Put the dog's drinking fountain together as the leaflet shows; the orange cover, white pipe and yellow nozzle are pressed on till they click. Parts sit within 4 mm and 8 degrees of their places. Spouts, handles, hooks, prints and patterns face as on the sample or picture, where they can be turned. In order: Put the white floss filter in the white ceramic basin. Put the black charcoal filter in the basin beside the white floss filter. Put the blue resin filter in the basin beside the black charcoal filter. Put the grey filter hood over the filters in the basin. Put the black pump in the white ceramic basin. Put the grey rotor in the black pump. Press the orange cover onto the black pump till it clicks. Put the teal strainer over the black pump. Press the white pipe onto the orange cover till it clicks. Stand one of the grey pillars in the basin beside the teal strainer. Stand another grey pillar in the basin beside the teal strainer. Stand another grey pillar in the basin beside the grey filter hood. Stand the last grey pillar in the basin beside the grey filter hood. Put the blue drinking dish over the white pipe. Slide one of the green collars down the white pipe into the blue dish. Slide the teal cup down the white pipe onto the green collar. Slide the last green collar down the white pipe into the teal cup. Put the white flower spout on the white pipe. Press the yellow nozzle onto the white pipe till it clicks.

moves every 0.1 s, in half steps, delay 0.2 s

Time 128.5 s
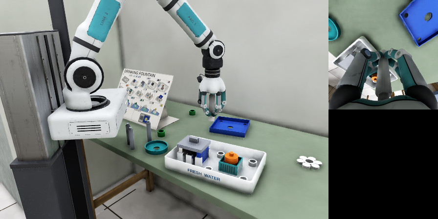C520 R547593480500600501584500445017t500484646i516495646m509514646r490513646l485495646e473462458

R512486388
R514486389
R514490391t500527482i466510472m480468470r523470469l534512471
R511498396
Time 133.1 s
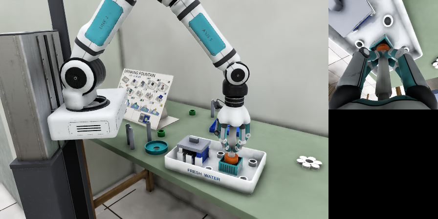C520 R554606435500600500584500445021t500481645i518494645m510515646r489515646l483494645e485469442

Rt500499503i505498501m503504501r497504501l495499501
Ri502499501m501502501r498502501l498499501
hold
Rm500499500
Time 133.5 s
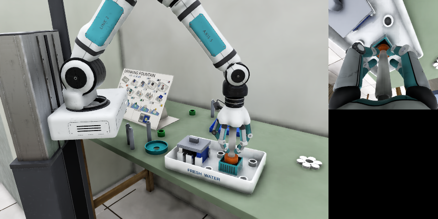C520 R554606435500600500584500445039t500473646i526492646m516522646r484522646l474492646e485469443

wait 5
R498500500
hold
hold
hold
R496476499t500502500i498501500m498498500r502497500l503501500
R498450500t500503499i496501499m497496499r503496499l504501499
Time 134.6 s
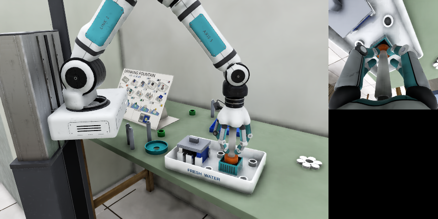C520 R554607435500600500584500445038t500474647i526492646m516522647r484522647l475492646e485469443

R498420500t500511495i486504493m491487493r509487493l514505493
R498402500t500501500i499500500m499499500r501499500l501500500
R498390502t500503499i496501498m497496498r503496498l504501498
R501392508t500504498i494502498m496494497r504494497l507502497
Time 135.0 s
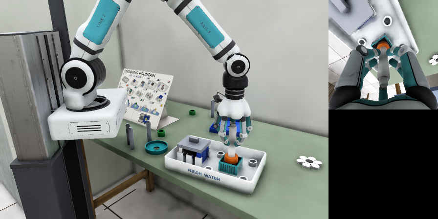C520 R554594435500600500584500445022t500480644i519494643m511515644r489515644l482494644e476463444

R501414537t500497501i503499502m502503502r498503502l496499502
R504444568m504505503r496505503
R505482592
R506510603i503499502
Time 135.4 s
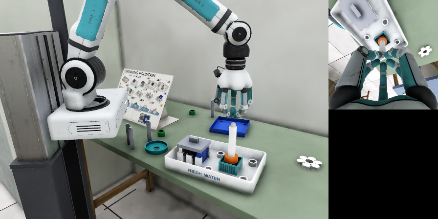C520 R554576439501600500584500445017t500482644i516495643m509513643r491513643l485495643e468459446

R505524605500500500500
R507524605
R505524605
R505522605
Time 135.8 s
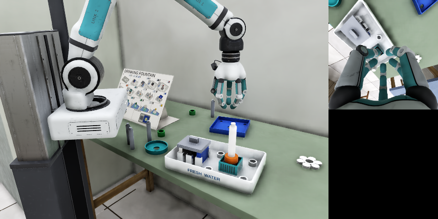C520 R556576463500600499584500445032t500476646i523493647m514519647r486519647l477493646e471461454

R505524605
R507524605
R505522605
R506522603
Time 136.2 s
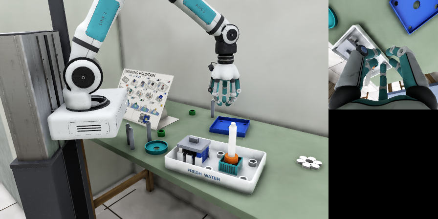C520 R558582486500600499584499445032t500476646i523493647m514519647r486519647l477493646e477465462

R506522603
R505522605
R505522605
R505522605500500500500
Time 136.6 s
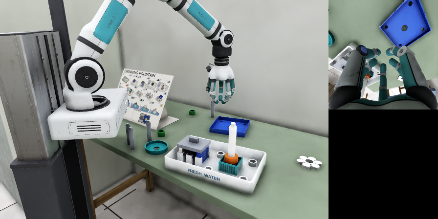C520 R560587509500600499584499445032t500476646i523493647m514519647r486519647l477493646e482471473

R505522605
R505522605
R506522603
R506522603
